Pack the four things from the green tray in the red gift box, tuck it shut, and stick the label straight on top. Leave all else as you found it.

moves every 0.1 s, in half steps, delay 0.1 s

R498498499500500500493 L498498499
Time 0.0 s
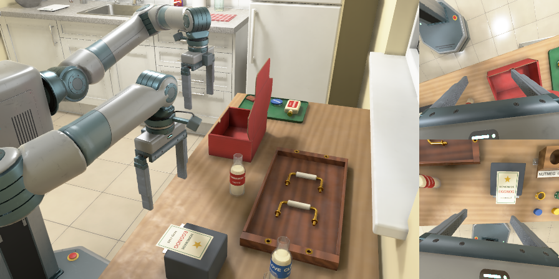C530 R472643426500600500450500414128e418588361 L489632535500600500550500586128e440578603

R488494485
R472490462500500500489
R454482433
R438478413500500500489 L496496499
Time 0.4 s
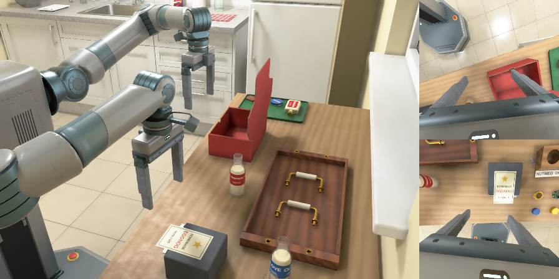C530 R469642421500600500450500414111e416588356 L489632535500600500550500586128e440578603

R430474398
R427474393500500500489e420474407
R425472393e411460410
R425472393500500500490
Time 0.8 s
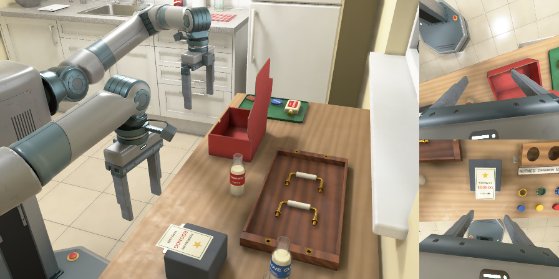C530 R458638404501600500450500414089e403585341 L489632535500600500550500586128e440578603

R423472394
R424474391501500502489
R424474391
R424472391501500502490
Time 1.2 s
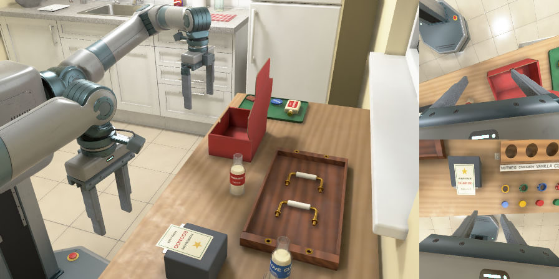C530 R447634387500600500450501414068e388583327 L489632535500600500550500586128e440579603

R426472391e393480439
R424472391498500501489e389470446
R425472393e388476450
R425474395500500500494e396492457
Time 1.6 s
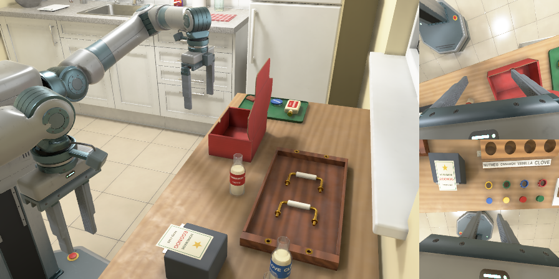C530 R435629369501600500450500414047e369580317 L489632535500600500550500586128e440579603

R431476402
R440478412
R457484437
R474490463
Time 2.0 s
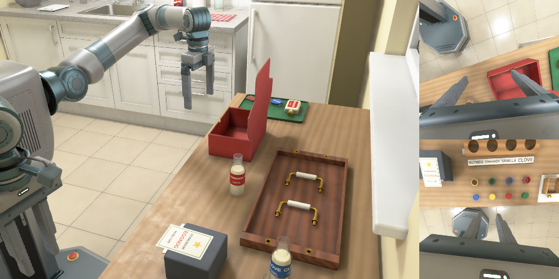C530 R425626355501600501450501414041e355581311 L489632535500600500550500586128e440579603

hold
R495498497
hold
hold
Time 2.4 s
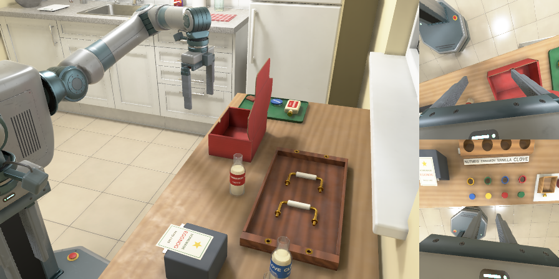C530 R424626353500600500450501414041e353581311 L489632535500600500550500586128e440579603

hold
hold
R496498499
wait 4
B499505501
B498512503
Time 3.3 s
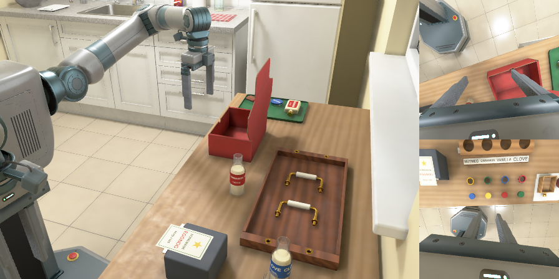C530 R424626353500600500450500414041e353581311 L489632535500600500550500586128e440579603

B496521504
B494528506
B492536507
B491543509
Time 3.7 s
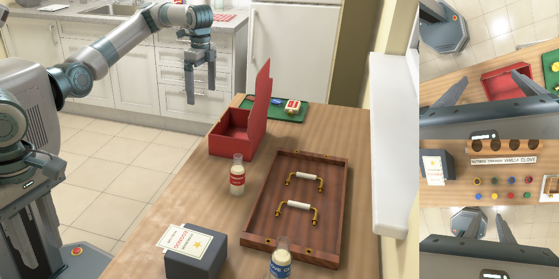C530 R429626365500600501451501413041e359581322 L492632549500600500549500587128e441579616

B489550510
B488556512
B487560513
B486564514
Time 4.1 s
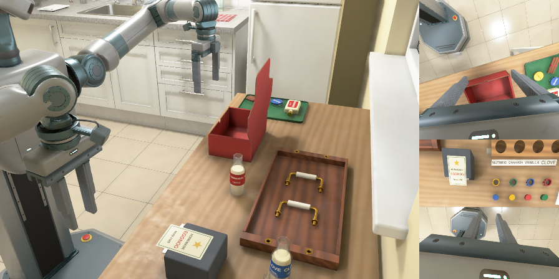C530 R440626391500600501454501411041e372581345 L496632576500600500546500589128e444579641

B485568514
B485570514
B485571515
B484572516
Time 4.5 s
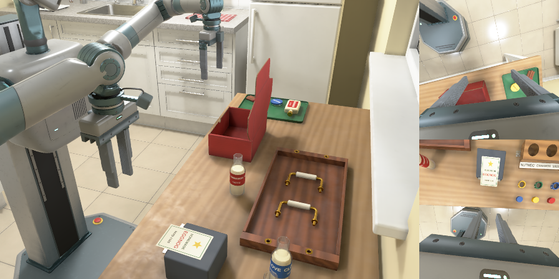C530 R452626424500600500458500409041e386581375 L501632611500600500542500591128e445579674

B484572515
L496498501 B485570515
B486567514
B486564514
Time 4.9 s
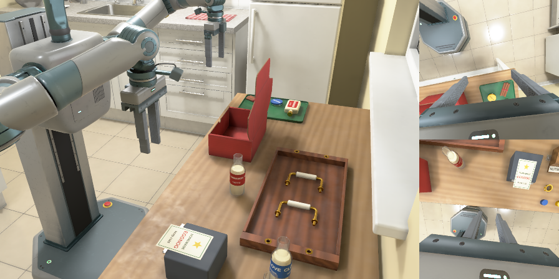C530 R464625458500600500462500407041e399581406 L504632647500600500538500592128e446579707

B487560512
B488555512
B490549510
B491543509
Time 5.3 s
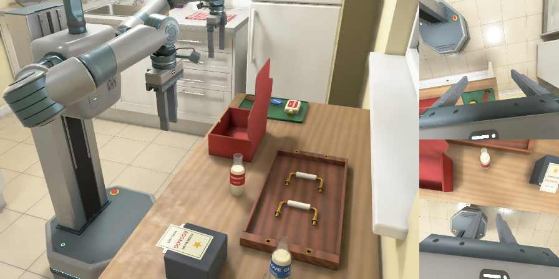C530 R472625485500600500465500406041e409581431 L505632676500600500535500594128e445579734

R497500497 B492536508
B494528506
B496520504
B498512502
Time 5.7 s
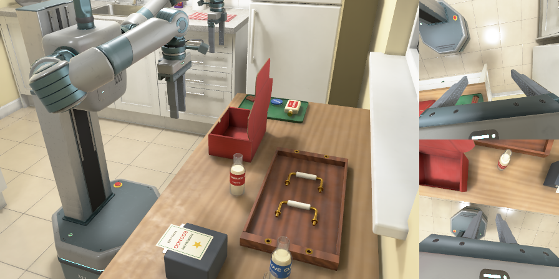C530 R475625500500600500467500406041e413581445 L505632691500600500533500594128e444578748

hold
hold
hold
hold
